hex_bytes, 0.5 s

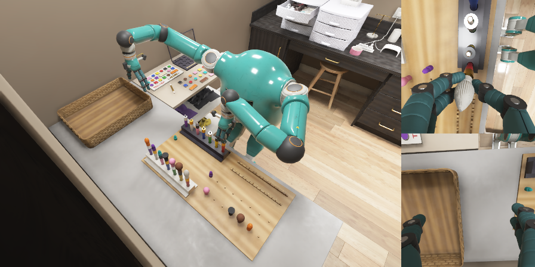R -348 690 942, 0 100 0, 74 0 -67, 126, tips 0 -75 146, 12 74 147, -12 74 147. L 96 804 646, -3 100 -7, 67 8 74, 6, tips 0 12 144, 12 -12 146, -12 -11 146. Base. Camera 955, -2 76 64, 100 2 0

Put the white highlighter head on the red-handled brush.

8008008008008008000008008008008008008008008008007F5807859800800800FFF800800800800800800800800800800800800
